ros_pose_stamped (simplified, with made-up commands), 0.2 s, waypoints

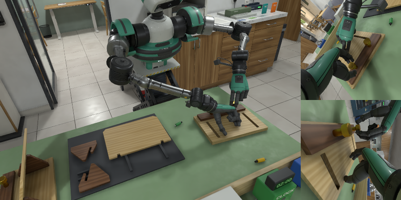R 619 57 35, 56 15 -81, -17 98 6, 67, tips 13 7 124, 23 89 125, 7 89 125, -10 41 65, -21 39 59. L 512 161 72, 0 0 -100, -78 62 1, 29, tips 15 -25 124, 24 -69 125, 6 -69 125, -10 -40 65, -22 -39 58. Base. Camera 1116 -506 665, -77 31 -55, 42 90 -8
right_pose: {position: {x: 0.6190, y: 0.0567, z: 0.0349}, orientation: {x: -0.070, y: 0.949, z: 0.056, w: 0.301}}
right_gripper: {position: 0.0669}
right_thumb: {thumb_x: 0.0128, thumb_y: 0.0067, thumb_z: 0.1243}
right_index: {index_x: 0.0226, index_y: 0.0887, index_z: 0.1249}
right_middle: {middle_x: 0.0067, middle_y: 0.0885, middle_z: 0.1255}
right_ring: {ring_x: -0.0095, ring_y: 0.0405, ring_z: 0.0649}
right_little: {little_x: -0.0213, little_y: 0.0391, little_z: 0.0585}
left_pose: {position: {x: 0.5124, y: 0.1608, z: 0.0720}, orientation: {x: 0.435, y: -0.900, z: -0.002, w: 0.002}}
left_gripper: {position: 0.0294}
left_thumb: {thumb_x: 0.0152, thumb_y: -0.0248, thumb_z: 0.1243}
left_index: {index_x: 0.0239, index_y: -0.0693, index_z: 0.1255}
left_middle: {middle_x: 0.0060, middle_y: -0.0691, middle_z: 0.1254}
left_ring: {ring_x: -0.0098, ring_y: -0.0402, ring_z: 0.0647}
left_little: {little_x: -0.0218, little_y: -0.0393, little_z: 0.0577}
base: {forward: 0.0000, left: 0.0000, turn_left: 0.000}

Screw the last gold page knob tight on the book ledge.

right_pose: {position: {x: 0.6191, y: 0.0558, z: 0.0290}, orientation: {x: -0.072, y: 0.950, z: 0.052, w: 0.298}}
right_gripper: {position: 0.0677}
right_thumb: {thumb_x: 0.0150, thumb_y: 0.0064, thumb_z: 0.1250}
right_index: {index_x: 0.0241, index_y: 0.0889, index_z: 0.1251}
right_middle: {middle_x: 0.0066, middle_y: 0.0884, middle_z: 0.1255}
right_ring: {ring_x: -0.0095, ring_y: 0.0405, ring_z: 0.0650}
right_little: {little_x: -0.0211, little_y: 0.0391, little_z: 0.0586}
left_pose: {position: {x: 0.5140, y: 0.1602, z: 0.0719}, orientation: {x: 0.620, y: -0.785, z: -0.002, w: 0.002}}
left_gripper: {position: 0.0297}
left_thumb: {thumb_x: 0.0154, thumb_y: -0.0246, thumb_z: 0.1243}
left_index: {index_x: 0.0239, index_y: -0.0685, index_z: 0.1255}
left_middle: {middle_x: 0.0060, middle_y: -0.0692, middle_z: 0.1254}
left_ring: {ring_x: -0.0099, ring_y: -0.0404, ring_z: 0.0657}
left_little: {little_x: -0.0209, little_y: -0.0385, little_z: 0.0589}
